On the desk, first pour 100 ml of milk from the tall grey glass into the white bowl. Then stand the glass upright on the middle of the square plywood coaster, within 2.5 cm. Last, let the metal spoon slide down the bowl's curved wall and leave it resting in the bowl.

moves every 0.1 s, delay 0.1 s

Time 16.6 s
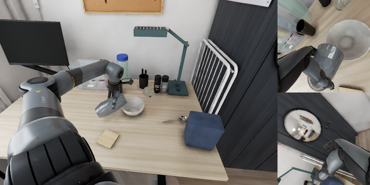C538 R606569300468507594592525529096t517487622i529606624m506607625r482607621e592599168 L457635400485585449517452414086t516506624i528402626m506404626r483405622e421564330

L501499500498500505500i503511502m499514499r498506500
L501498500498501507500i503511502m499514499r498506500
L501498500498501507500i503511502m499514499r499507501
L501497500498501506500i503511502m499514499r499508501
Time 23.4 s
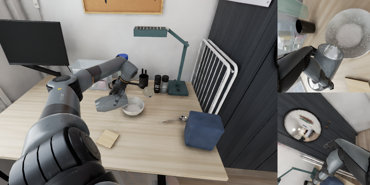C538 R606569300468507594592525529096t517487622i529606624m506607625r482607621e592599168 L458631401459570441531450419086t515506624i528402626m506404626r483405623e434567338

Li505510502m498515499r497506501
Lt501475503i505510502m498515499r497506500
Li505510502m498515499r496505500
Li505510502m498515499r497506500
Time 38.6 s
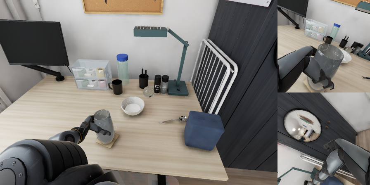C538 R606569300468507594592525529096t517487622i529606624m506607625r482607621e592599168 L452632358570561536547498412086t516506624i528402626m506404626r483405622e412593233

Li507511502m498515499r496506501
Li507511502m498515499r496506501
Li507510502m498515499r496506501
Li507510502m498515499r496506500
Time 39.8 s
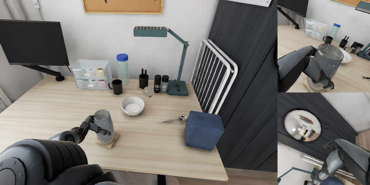C538 R606569300468507594592525529096t517487622i529606624m506607625r482607621e592599168 L452632358570561536547498412086t516506624i528402626m506404626r483405622e412593233

Li507511502m498515499r496506501
Li507510502m498515499r496506501
Li507510502m498515499r496506500
Lt501475503i507510502m498515499r496505500
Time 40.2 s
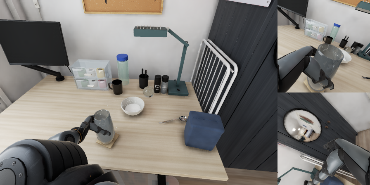C538 R606569300468507594592525529096t517487622i529606624m506607625r482607621e592599168 L452632358570561536547498412086t516506624i528403626m506404626r483405623e412593233

Li507510502m498515499r496506500
Li507511502m498515499r496507501
Li507511502m498515499r496507501
Li507511502m498515499r496507501
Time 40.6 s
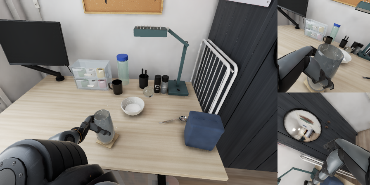C538 R606569300468507594592525529096t517487622i529606624m506607625r482607621e592599168 L452632358570561536547498412086t516506624i528403626m506404626r483405622e412593233

Li507510502m498515499r496506501
Li507510502m498515499r496506501
Li507510502m498515499r496506501
Li507510502m498515499r496506501
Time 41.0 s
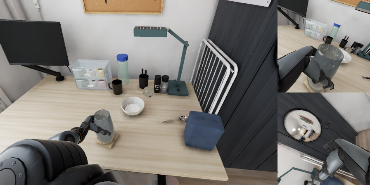C538 R606569300468507594592525529096t517487622i529606624m506607625r482607621e592599168 L452632358570561536547498412086t516506624i528402626m506404626r483405622e412593233

Li507511502m498515499r496506500
Li507511502m498515499r496505500
Li507511502m498515499r496506500
Li507510502m498515499r496507501
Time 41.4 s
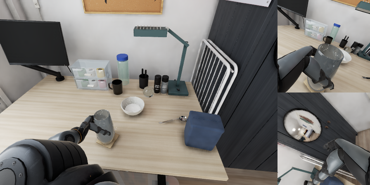C538 R606569300468507594592525529096t517487622i529606624m506607625r482607621e592599168 L452632358570561536547498412086t516506624i528403626m506404626r483405622e412593233

Li507510502m498515499r496507501
Li507510502m498515499r496507501
Li507510502m498515499r496506501
Lt502475503i507511502m498515499r496506501
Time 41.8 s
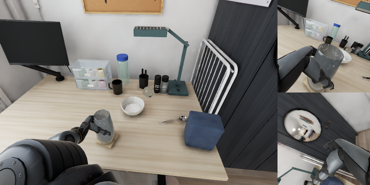C538 R606569300468507594592525529096t517487622i529606624m506607625r482607621e592599168 L452632358570561536547498412086t516506624i528402626m506404626r483405622e412593233

Li507511502m498515499r496506501
Li507511502m498515499r496506501
Li507510502m498515499r496506500
Li507510502m498515499r496505500
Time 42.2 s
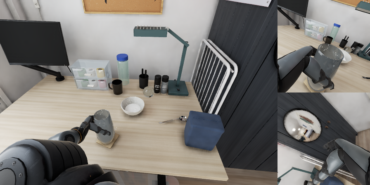C538 R606569300468507594592525529096t517487622i529606624m506607625r482607621e592599168 L452632358570561536547498412086t516506624i528403626m506404626r483405623e412593233

Lt501475503i507510502m498515499r496506500
Li507511502m498515499r496507501
Li507511502m498515499r496507501
Li507511502m498515499r496507501
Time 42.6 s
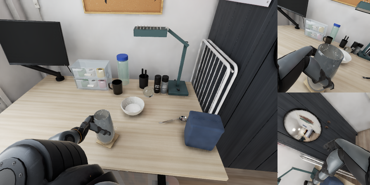C538 R606569300468507594592525529096t517487622i529606624m506607625r482607621e592599168 L452632358570561536547498412086t516506624i528403626m506404626r483405622e412593233

Li507510502m498515499r496506501
Li507510502m498515499r496506501
Li507510502m498515499r496506501
Li507511502m498515499r496506500
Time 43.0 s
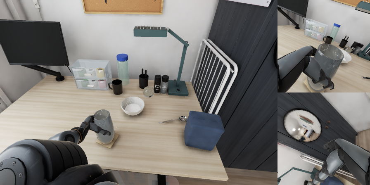C538 R606569300468507594592525529096t517487622i529606624m506607625r482607621e592599168 L452632358570561536547498412086t516506624i528402626m506404626r483405622e412593233

Li507511502m498515499r496505500
Li507511502m498515499r496506500
Li507510502m498515499r496507501
Li507510502m498515499r496507501
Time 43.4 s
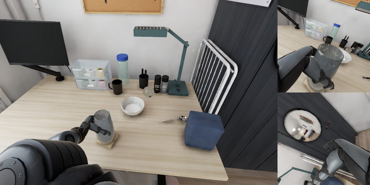C538 R606569300468507594592525529096t517487622i529606624m506607625r482607621e592599168 L452632358570561536547498412086t516506624i528403626m506404626r483405622e412593233

Li507510502m498515499r496507501
Li507511502m498515499r496506501
Lt500475503i507511502m498515499r496506501
Li507511502m498515499r496506501
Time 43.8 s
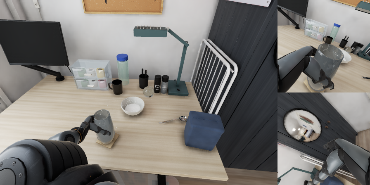C538 R606569300468507594592525529096t517487622i529606624m506607625r482607621e592599168 L452632358570561536547498412086t516506624i528403626m506404626r483405622e412593233

Li507510502m498515499r496506501
Li507510502m498515499r496506500
Li507510502m498515499r496506500
Lt501475503i507511502m498515499r496506500
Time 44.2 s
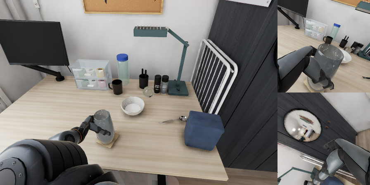C538 R606569300468507594592525529096t517487622i529606624m506607625r482607621e592599168 L452632358570561536547498412086t516506624i528402626m506404626r483405622e412593233

Li507511502m498515499r496507501
Li507511502m498515499r496507501
Li507510502m498515499r496507501
Li507510502m498515499r496506501
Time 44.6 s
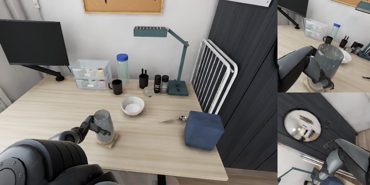C538 R606569300468507594592525529096t517487622i529606624m506607625r482607621e592599168 L452632358570561536547498412086t516506624i528403626m506404626r483405622e412593233

Li507510502m498515499r496506501
Li507511502m498515499r496506501
Li507511502m498515499r496506501
Li507511502m498515499r496506500
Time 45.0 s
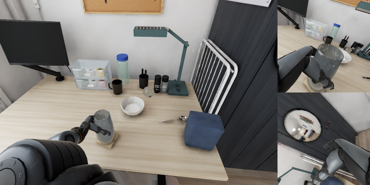C538 R606569300468507594592525529096t517487622i529606624m506607625r482607621e592599168 L452632358570561536547498412086t516506624i528403626m506404626r483405622e412593233

Li507510502m498515499r496506500
Li507510502m498515499r496506500
Li507510502m498515499r496507501
Li507511502m498515499r496507501
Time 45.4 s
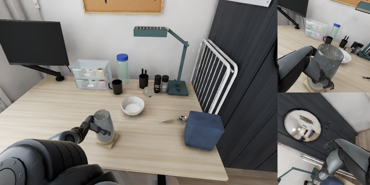C538 R606569300468507594592525529096t517487622i529606624m506607625r482607621e592599168 L452632358570561536547498412086t516506624i528402626m506404626r483405622e412593233

Li507511502m498515499r496507501
Li507511502m498515499r496506501
Li507510502m498515499r496506501
Li507510502m498515499r496506501
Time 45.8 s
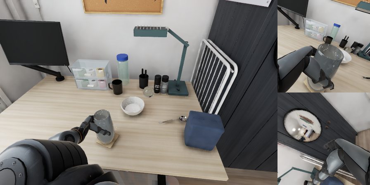C538 R606569300468507594592525529096t517487622i529606624m506607625r482607621e592599168 L452632358570561536547498412086t516506624i528403626m506404626r483405622e412593233

Li507510502m498515499r496506501
Lt502475503i507511502m498515499r496506500
Li507511502m498515499r495506500
Li507511502m498515499r496506500
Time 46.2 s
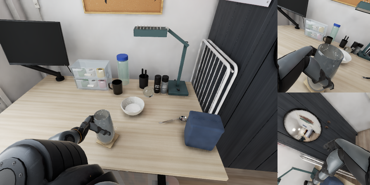C538 R606569300468507594592525529096t517487622i529606624m506607625r482607621e592599168 L452632358570561536547498412086t516506624i528403626m506404626r483405622e412593233

Li507510502m498515499r496507501
Lt501475503i507510502m498515499r496507501
Li507510502m498515499r496507501
Li507511502m498515499r496506501
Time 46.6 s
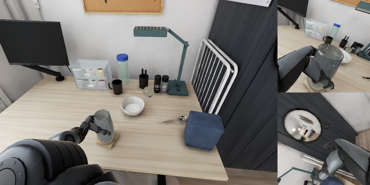C538 R606569300468507594592525529096t517487622i529606624m506607625r482607621e592599168 L452632358570561536547498412086t516506624i528402626m506404626r483405622e412593233

Li507511502m498515499r496506501
Li507511502m498515499r496506501
Li507510502m498515499r496506500
Li507510502m498515499r496506500
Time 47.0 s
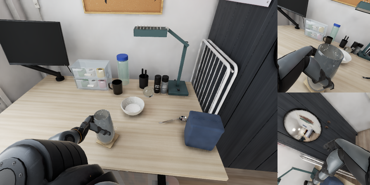C538 R606569300468507594592525529096t517487622i529606624m506607625r482607621e592599168 L452632358570561536547498412086t516506624i528403626m506404626r483405622e412593233

Li507510502m498515499r496506501
Li507511502m498515499r496507501
Li507511502m498515499r496507501
Li507511502m498515499r496506501
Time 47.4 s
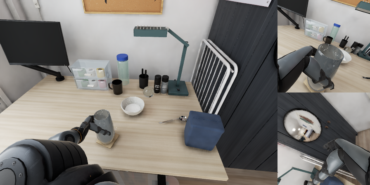C538 R606569300468507594592525529096t517487622i529606624m506607625r482607621e592599168 L452632358570561536547498412086t516506624i528403626m506404626r483405622e412593233

Li507510502m498515499r496506501
Li507510502m498515499r496506500
Lt500475503i507510502m498515499r496505500
Li507511502m498515499r496505500
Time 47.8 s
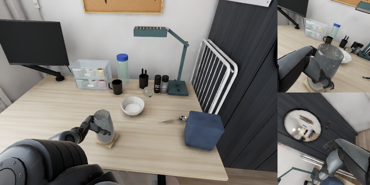C538 R606569300468507594592525529096t517487622i529606624m506607625r482607621e592599168 L452632358570561536547498412086t516506624i528402626m506404626r483405622e412593233

Li507511502m498515499r496507501
Li507511502m498515499r496507501
Li507510502m498515499r496507501
Li507510502m498515499r496506501
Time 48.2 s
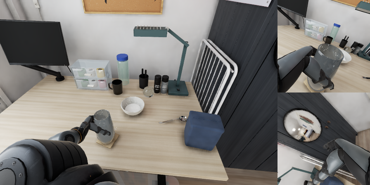C538 R606569300468507594592525529096t517487622i529606624m506607625r482607621e592599168 L452632358570561536547498412086t516506624i528403626m506404626r483405622e412593233

Li507510502m498515499r496506501
Lt501475503i507511502m498515499r496506501
Li507511502m498515499r496506501
Li507511502m498515499r496506500
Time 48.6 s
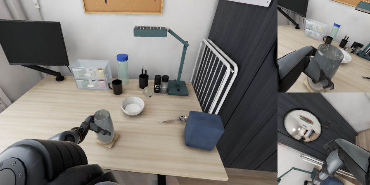C538 R606569300468507594592525529096t517487622i529606624m506607625r482607621e592599168 L452632358570561536547498412086t516506624i528403626m506404626r483405622e412593233

Li507510502m498515499r496505500
Li507510502m498515499r496506500
Li507510502m498515499r496507501
Li507511502m498515499r496507501
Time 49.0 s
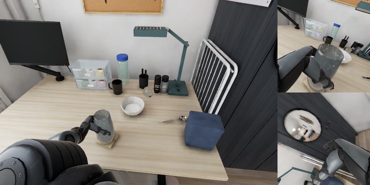C538 R606569300468507594592525529096t517487622i529606624m506607625r482607621e592599168 L452632358570561536547498412086t516506624i528402626m506404626r483405622e412593233

Li507511502m498515499r496507501
Li507511502m498515499r496506501
Li507510502m498515499r496506501
Li507510502m498515499r496506501
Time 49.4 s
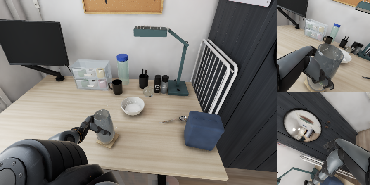C538 R606569300468507594592525529096t517487622i529606624m506607625r482607621e592599168 L452632358570561536547498412086t516506624i528403626m506404626r483405622e412593233

Li507510502m498515499r496506501
Li507511502m498515499r496506500
Li507511502m498515499r495505500
Li507511502m498515499r495506500
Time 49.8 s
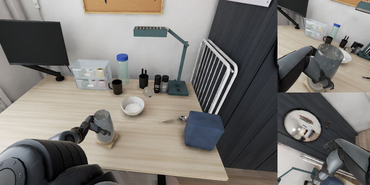C538 R606569300468507594592525529096t517487622i529606624m506607625r482607621e592599168 L452632358570561536547498412086t516506624i528403626m506404626r483405622e412593233

Li507510502m498515499r496507501
Li507510502m498515499r496507501
Li507510502m498515499r496507501
Lt502475503i507511502m498515499r496506501
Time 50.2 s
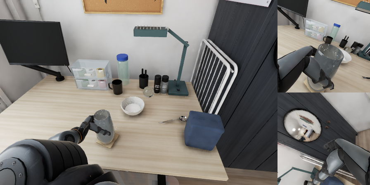C538 R606569300468507594592525529096t517487622i529606624m506607625r482607621e592599168 L452632358570561536547498412086t516506624i528402626m506404626r483405622e412593233

Li507511502m498515499r496506501
Li507511502m498515499r496506501
Li507510502m498515499r496506500
Li507510502m498515499r496506500
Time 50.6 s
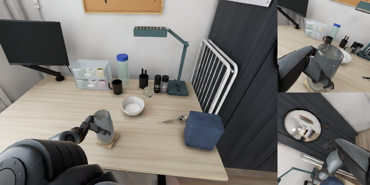C538 R606569300468507594592525529096t517487622i529606624m506607625r482607621e592599168 L452632358570561536547498412086t516506624i528403626m506404626r483405622e412593233

Lt501475503i507510502m498515499r496506500
Li507511502m498515499r496507501
Li507511502m498515499r496507501
Li507511502m498515499r496507501
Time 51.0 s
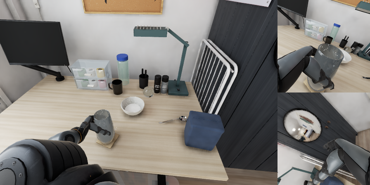C538 R606569300468507594592525529096t517487622i529606624m506607625r482607621e592599168 L452632358570561536547498412086t516506624i528403626m506404626r483405622e412593233

Li507510502m498515499r496506501
Li507510502m498515499r496506501
Li507510502m498515499r496506501
Li507511502m498515499r496506501
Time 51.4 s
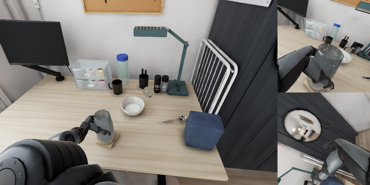C538 R606569300468507594592525529096t517487622i529606624m506607625r482607621e592599168 L452632358570561536547498412086t516506624i528402626m506404626r483405622e412593233

Li507511502m498515499r496506500
Li507511502m498515499r496505500
Li507511502m498515499r496505500
Li507510502m498515499r496507501
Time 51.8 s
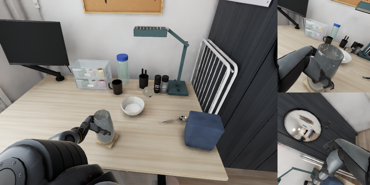C538 R606569300468507594592525529096t517487622i529606624m506607625r482607621e592599168 L452632358570561536547498412086t516506624i528403626m506404626r483405622e412593233

Lt500476503i506510502m499514499r497507501
L500501500t500489502i502504501m499507500r498503500
Lt501500500i500501500m500500501r500499500
Lt500501500i500499500m500499500
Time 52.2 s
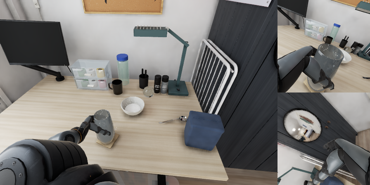C538 R606569300468507594592525529096t517487622i529606624m506607625r482607621e592599168 L452632358570561536547498412088t516507623i528402625m506404626r483405622e412593233

Lt500501500m500498500r500498500
Li500499500m500498500r500498500
Lt501500500i500499500m500497500r500497500
Lt501507497i501491496m500490497r499488498
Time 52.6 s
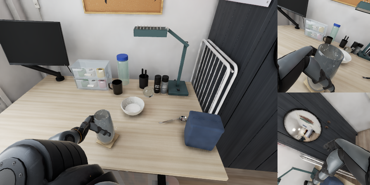C538 R606569300468507594592525529096t517487622i529606624m506607625r482607621e592599168 L452632358570561536547498412095t516511622i529399625m506401627r483402622e412593233

Lt501507496i501490495m500490496r499488497
Lt501506497m500492497
Lt500502499i500498499
Lt500500501r500499499
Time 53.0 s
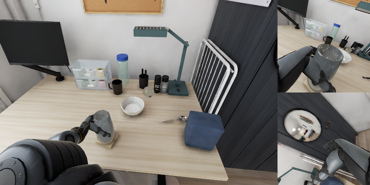C538 R606569300468507594592525529096t517487622i529606624m506607625r482607621e592599168 L452632358570561536547498412096t517518619i530389620m506390623r482390619e412593233

Li500501501r500499500
Lm500499500r500499500
Lt500499500
L499497499
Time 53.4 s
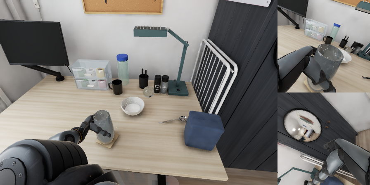C538 R606569300468507594592525529096t517487622i529606624m506607625r482607621e592599168 L452632358570561536547498412096t517518620i530390621m506389623r482389619e412593233

L497492498
L495483497
L492472497
L492460497e494485494
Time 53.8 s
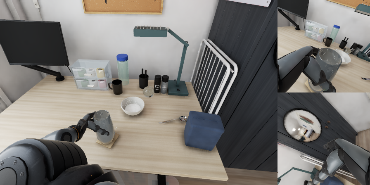C538 R606569300468507594592525529096t517487622i529606624m506607625r482607621e592599168 L451627357570561536547498412096t517517620i530390621m506389623r482389619e411591232

L494452498e497490495
L498452499500500499500e497494498
L500457499e496496501
L500468500e496498503
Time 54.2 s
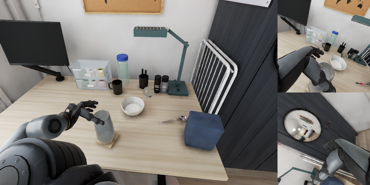C538 R606569300468507594592525529096t517487622i529606624m506607625r482607621e592599168 L449607356570561536547497412096t517517620i530390621m506389623r482389619e409587230

L500480501e498502503
L500489501e500504502
hold
hold
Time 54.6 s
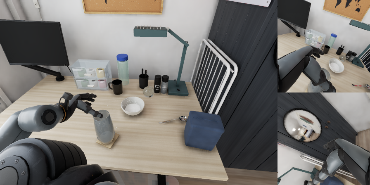C538 R606569300468507594592525529096t517487622i529606624m506607625r482607621e592599168 L449599356571561536547497412096t517517620i530390621m506389623r482389619e408587232

hold
hold
hold
L499502501
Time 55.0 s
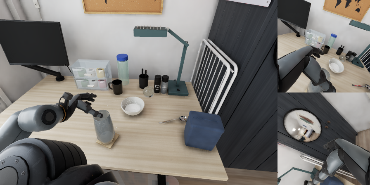C538 R606569300468507594592525529096t517487622i529606624m506607625r482607621e592599168 L449599356571561536547497412096t517517620i530390621m506389623r482389619e408587232

hold
hold
hold
hold
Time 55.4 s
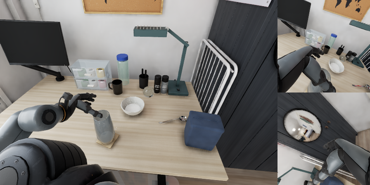C538 R606569300468507594592525529096t517487622i529606624m506607625r482607621e592599168 L449599357571561536547497412096t517517620i530390621m506389623r482389619e408587232

Lm500503500
Lt500499501i500502501m500520498r501513502
Lt500497501i500503502m500548486r504543496
Lt500496502i500504502m500557464r505565470
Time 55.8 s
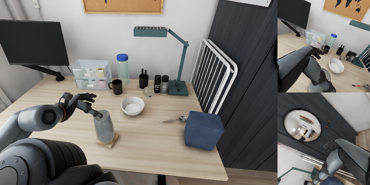C538 R606569300468507594592525529096t517487622i529606624m506607625r482607621e592599168 L449599357571561536547497412096t517517620i529391622m506404622r482398621e408587232

Lm500541461r504552453
Lm500517473r501524455
Lm500505486
Lm500502492
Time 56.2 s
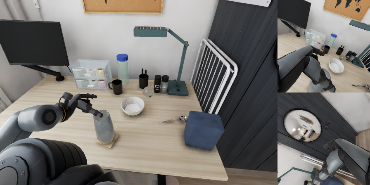C538 R606569300468507594592525529096t517487622i529606624m506607625r482607621e592599168 L449599357571561536547497412072t517513622i529394623m506455581r487460572e408587232

hold
Lr500500499
L501501500t500498501i500502501
L505502502499500501500e499504505
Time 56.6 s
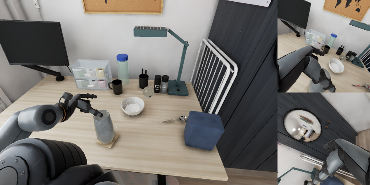C538 R606569300468507594592525529096t517487622i529606624m506607625r482607621e592599168 L449599357571561536547497412072t517513622i529394623m506456575r487460567e408587232

L511502504498501502500i500505502e497507512
L523503508495502503500t500499500e491510525
L534505511493503505500t500488503i499516503m500500498r500500498e492521541
L543506515491503507500t500492501i500503500m500499500r500499500e497532560
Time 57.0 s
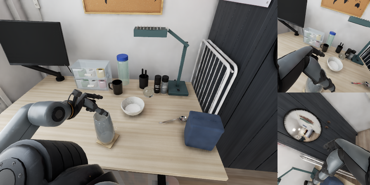C538 R606569300468507594592525529096t517487622i529606624m506607625r482607621e592599168 L456600359569565531546494411066t517510623i528400625m506456575r487460567e407590238

L548506518489503508500t500493501i500503499m500500501r500500501e496526575
L551506519488503509500t499498499i500498498m500500501r500500501e494511585
L551506518488503509500t499496499i500503499e498499588
L551506518489503509500t499493496i499508495e506494587
